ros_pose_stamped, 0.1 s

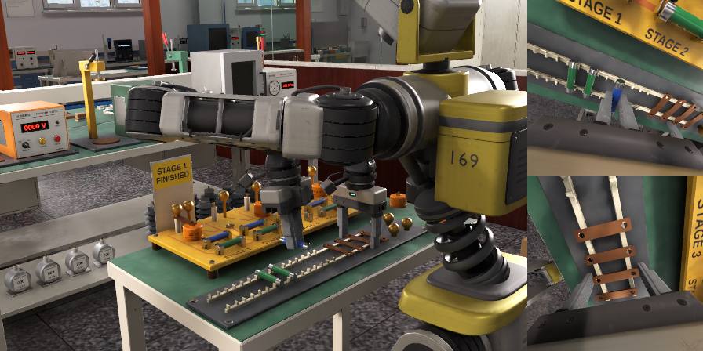R 267 -90 16, 0 0 -100, 100 2 0, 77. L 279 97 59, -17 -3 -98, 16 -99 0, 12. Base. Camera -460 820 483, 73 -63 -27, -66 -75 -3
right_pose: {position: {x: 0.2670, y: -0.0904, z: 0.0164}, orientation: {x: 0.702, y: 0.713, z: 0.000, w: 0.001}}
right_gripper: {position: 0.0773}
left_pose: {position: {x: 0.2788, y: 0.0971, z: 0.0594}, orientation: {x: 0.993, y: 0.081, z: -0.087, w: 0.007}}
left_gripper: {position: 0.0124}
base: {forward: 0.0000, left: 0.0000, turn_left: 0.000}

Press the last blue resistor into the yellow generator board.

right_pose: {position: {x: 0.2668, y: -0.0906, z: 0.0165}, orientation: {x: 0.705, y: 0.710, z: 0.000, w: 0.001}}
right_gripper: {position: 0.0903}
left_gripper: {position: 0.0000}
base: {forward: 0.0001, left: 0.0000, turn_left: 0.000}
